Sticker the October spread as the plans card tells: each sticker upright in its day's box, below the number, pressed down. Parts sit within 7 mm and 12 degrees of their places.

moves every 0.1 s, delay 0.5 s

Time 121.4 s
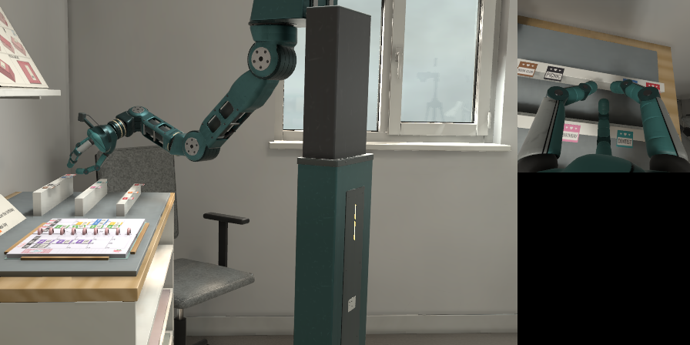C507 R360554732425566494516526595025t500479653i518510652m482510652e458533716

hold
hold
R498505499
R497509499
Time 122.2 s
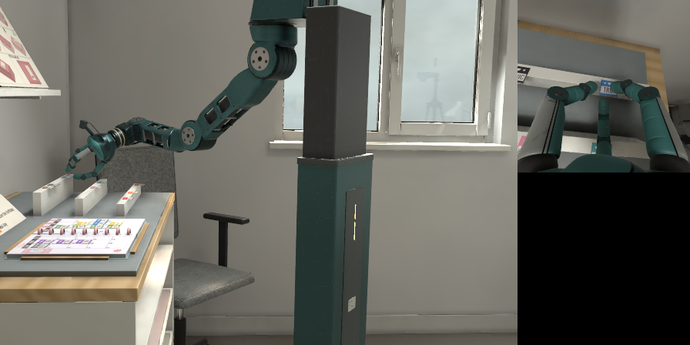C507 R356560739422563495515527595025t500479653i518510652m482510652e456529719

R498499500499500507500
R500496500499500505500
R501493500
R501488499
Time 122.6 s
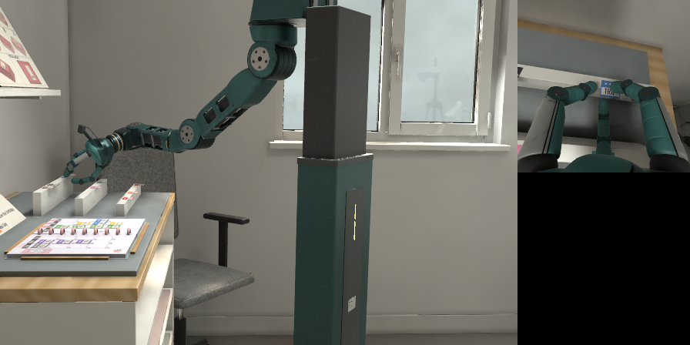C507 R355564739420560495515527595025t500479653i518510652m482510652e456529719

R501478498
R502470493t500503500i498499500m502499500
R509475477500500499500t500503499i498499499m502499499
R516487460500499497500t500503499i498499499m503498499
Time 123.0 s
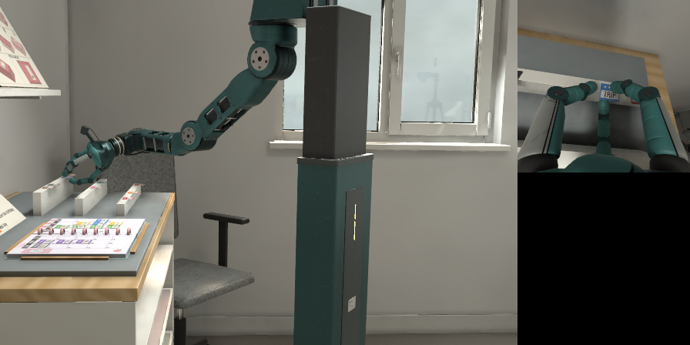C507 R354562739416554495513529595025t500479653i518510652m481511653e457530719

R519497450501499497500t500501500i500500501m500500501
R520502449501499497500t500502500i499499500m502499500
R520504449500499497500
R520504450500499497500t500501500
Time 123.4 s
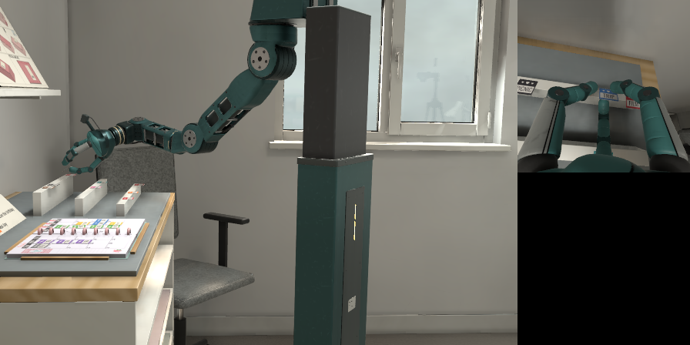C507 R356552735416555495513529595022t500482653i517510652m483510652e459534716

R520504450500499497500t500499500i499500500
R520504450500499497500m500500501
R520504449500499496500i500500501
R520504449500499496500
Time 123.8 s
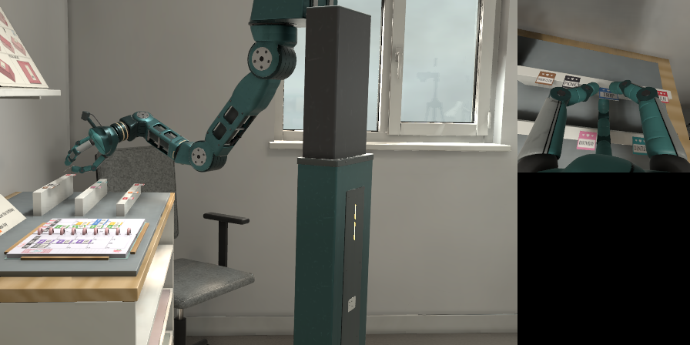C507 R364552713419559494513527595018t500484652i516509652m485509652e467546703

R519504450501499497500
R520505450501499497500
R520505449500499497500
R520504449500499497500
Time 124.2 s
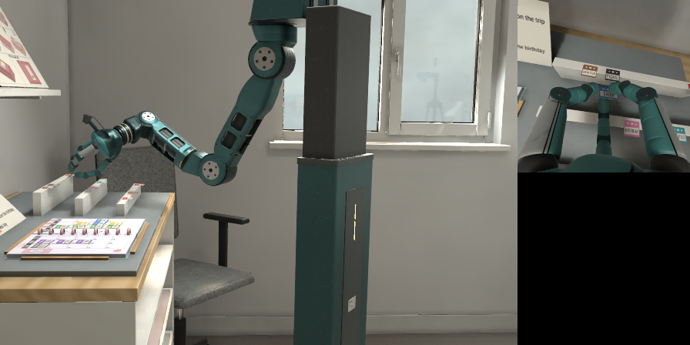C507 R373554691423563494513526596018t500483652i515509652m485509653e474553691

R520504450500499496500
R520504450500499496500
R520504450500498497500
R520504450500498497500
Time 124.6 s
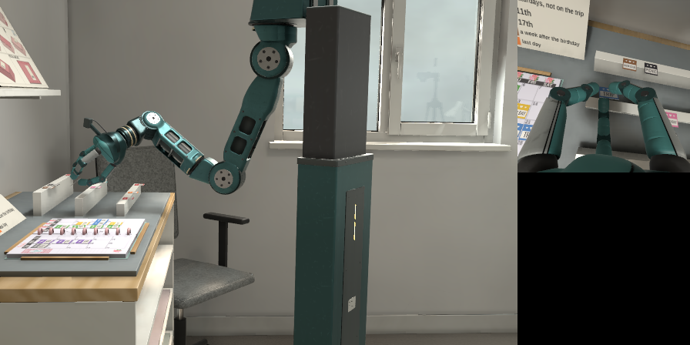C507 R381556669426567494514525596018t500483652i515509653m485509653e482557682

R520504450500499496500
R520504449500499496500
R520504449500499497500
R520504449500499497500
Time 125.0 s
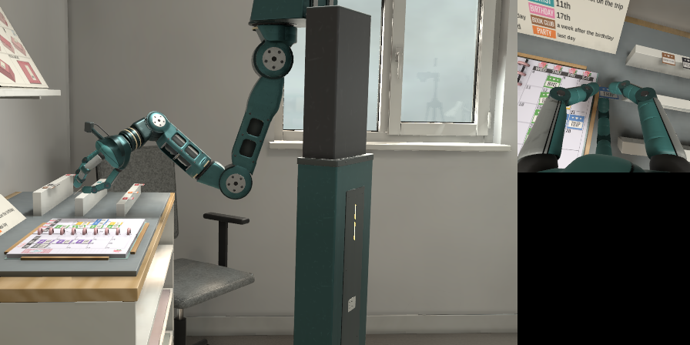C507 R390558647430571493514523596018t500483652i515509653m485509653e487558675

R520504450500499497500
R520504450500499496500
R520504449500499496500
R520504449500499497500
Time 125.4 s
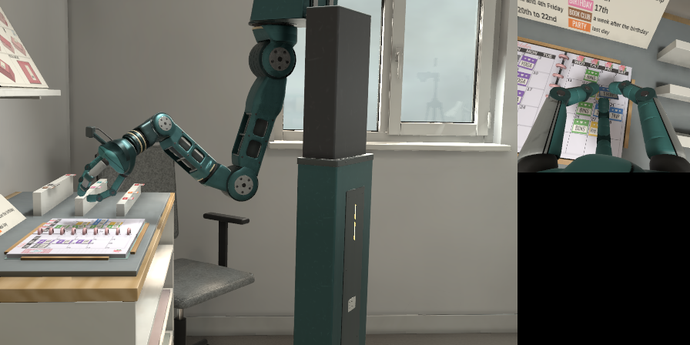C507 R398560625434574492514522597018t500483652i515509653m485509653e488558669

R520504450500499497500
R520504451500499496500
R518506455500499496500
R515508462500499497500
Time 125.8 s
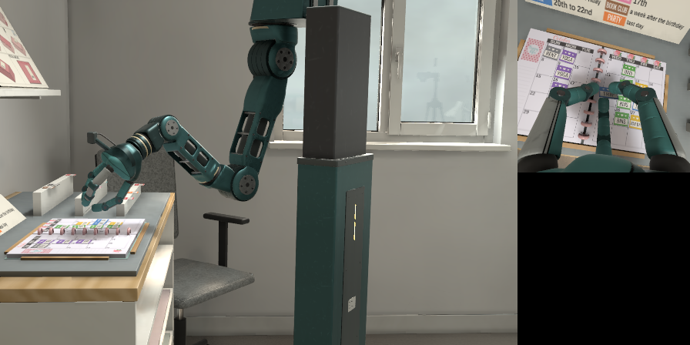C507 R407562602438578492514521597018t500483652i515509653m485509653e487556660

R511512474
R507515484
R503511493
hold
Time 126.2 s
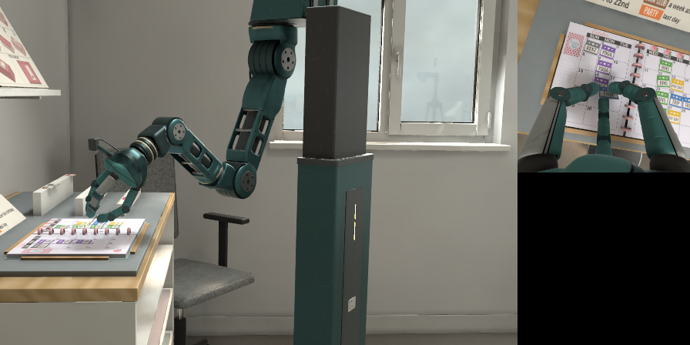C507 R415564581442581492514520597018t500483652i515509653m485509653e486553649

hold
R500500501
hold
hold
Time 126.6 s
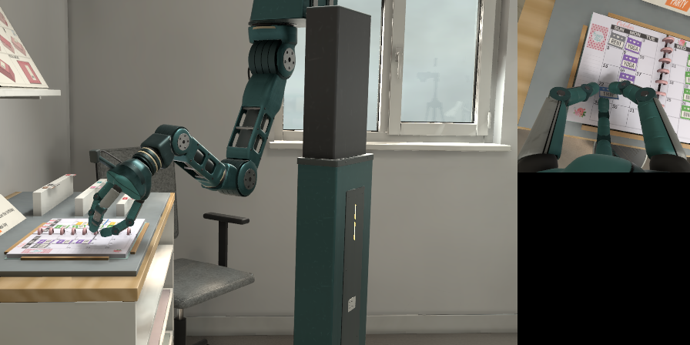C507 R418569573443582492514519597018t500483652i515509653m485509653e487551645

R500506501501499492500
R500511501503500483500
R500511500503500480500
R501509500503500481500
R500506501503500481500
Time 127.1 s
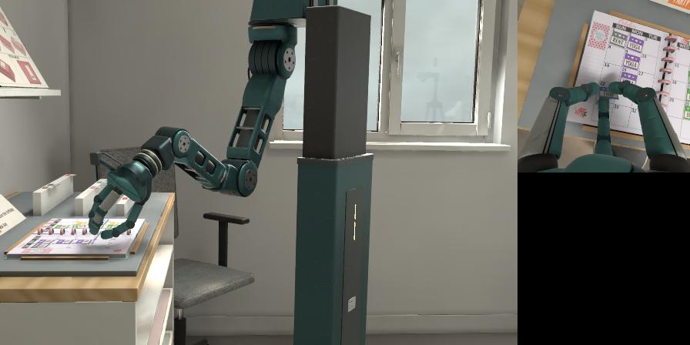C507 R418569573443582492514520597018t500483652i515509653m485509653e487552645

R499503500503500481500
R498502500503500481500
R498502500503500483500t500497501i502501500m497502500
R495499499501501496500t500496500i503502500m496502499
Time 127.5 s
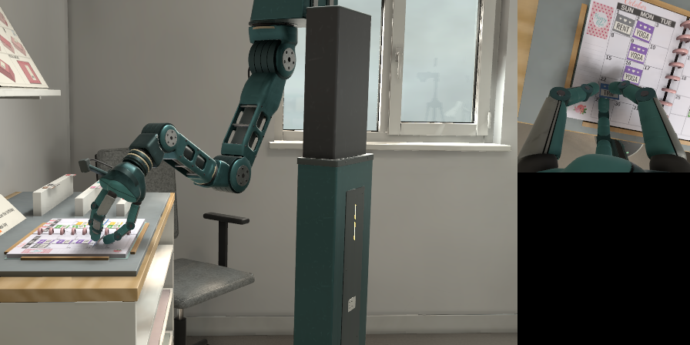C507 R419574573463593494517513598018t500483652i515509653m485509653e480547641

R492495499498502509500t500497500m496503500
R490495501497503516500i501501500m498501500
R489499502498505516500
R491505502499504510500
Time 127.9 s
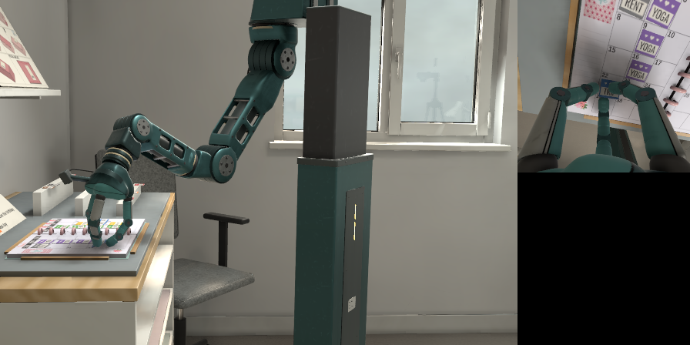C507 R419576573490600499520503598018t500483652i515509653m485508653e470539637

R495509501
R498508501
R499507501
Rm497502503
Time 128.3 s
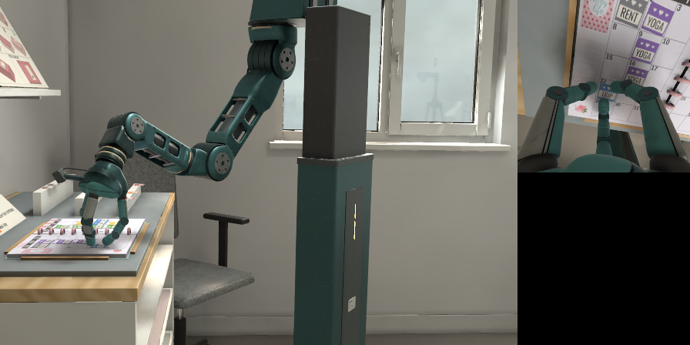C507 R415574573478598497523508597025t500479652i518510653m482511652e474543638

Rm496502503
R499503502m495503504
R499491508
R499480517501501501500m493504504
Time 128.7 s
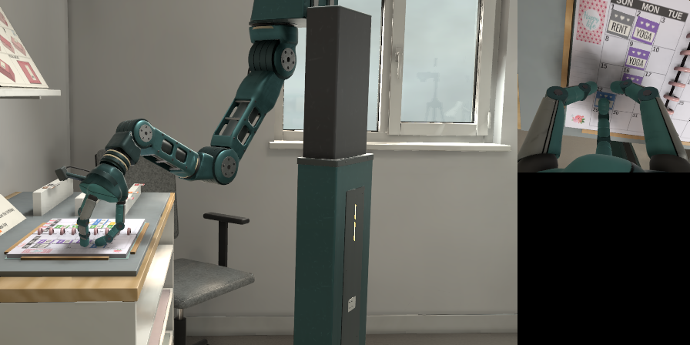C507 R413576574473596497525510596023t500479652i518510653m485509650e474543639

R500480531500502505500m497502501
R502487544500504508500m501500499
R502494551500505509500
R501496554500505510500m502499499
R500497555500504509500
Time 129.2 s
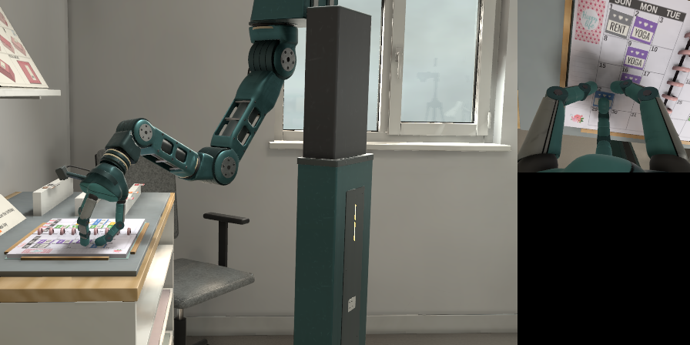C507 R413573576473596498525509596025t500479652i518510653m481511653e474544640

R500497554500504509500
R501497554500504509500
R501496555501504509500
R501496554501505509500
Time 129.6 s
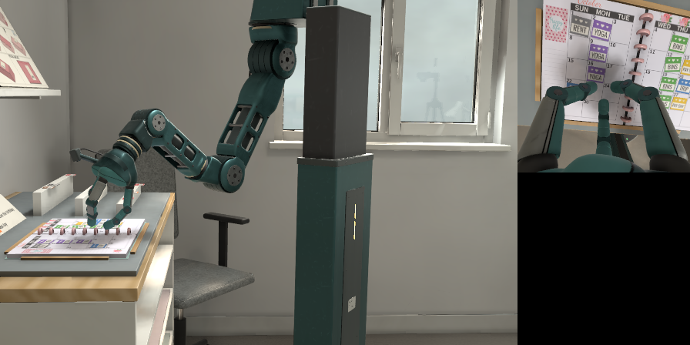C507 R413568595461592499529513595026t500479652i518510653m481511653e482553653

R501497554500505508500
R500497554500504508500
R500497554500504509500
R501497554500505509500
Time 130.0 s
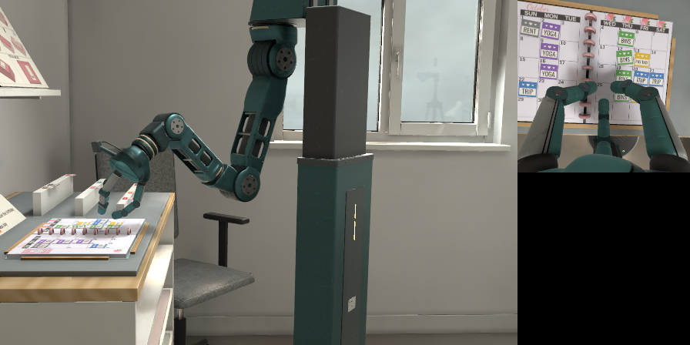C507 R414566619449586501532518593025t500479652i518510653m482511653e493559667

R501497554500505509500
R501497554500504509500
R500497554501504509500
R500496554501505509500
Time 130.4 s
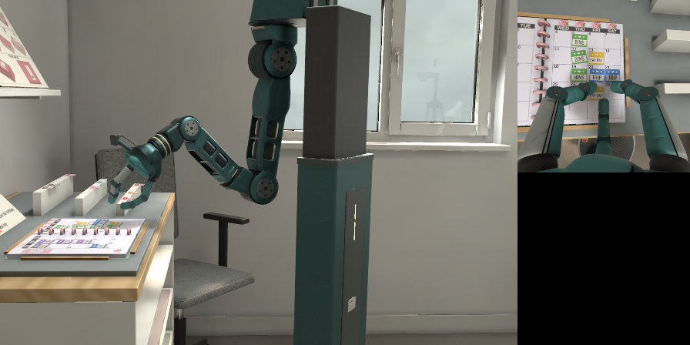C507 R414564642439579504535523591025t500479652i518510653m482511653e507561678

R500497552500505509500
R500501544500504508500
R500507534500503507500
R500514523
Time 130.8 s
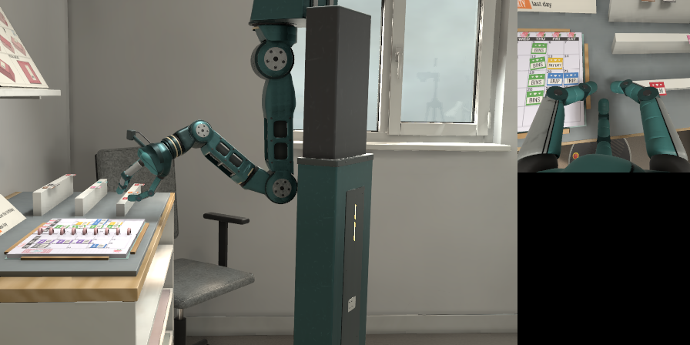C507 R415562666429570508537528588025t500479652i518510653m482511653e520561678

R500518513
R500513505501501500500
hold
hold
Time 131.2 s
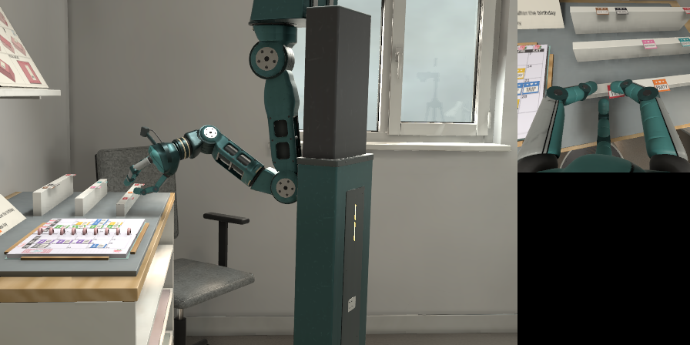C507 R415562686421561512539533586025t500479652i518510653m482511653e523560673

hold
R500504503
R499507506
R497508507
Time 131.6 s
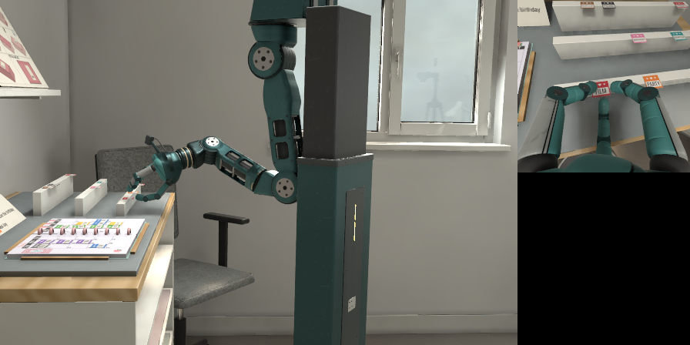C507 R415567691420559513539534586025t500479652i518510653m482511653e525560671

R496507506
R495505503499499502500
R495503501499498505500
R498499501500498506500
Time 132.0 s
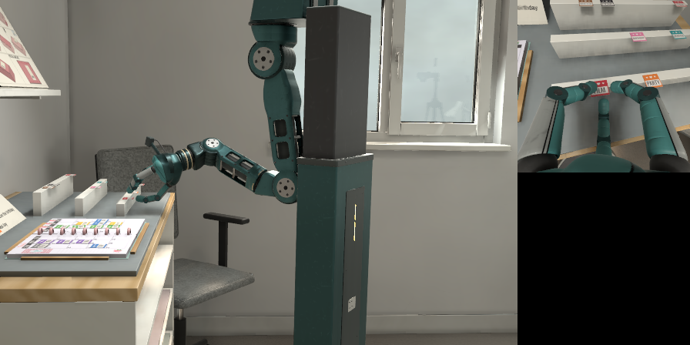C507 R415569692420559514539534586025t500479652i518510653m482511653e524560671

R500497500500499505500
R501495500
R500495500
R500494500
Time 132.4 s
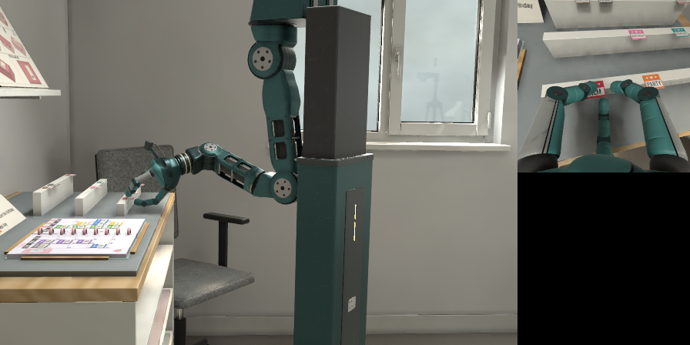C507 R413571694418556512537536586025t500479652i518510653m482511653e523560671

R500492500
R500490500
R500487500
R500485500
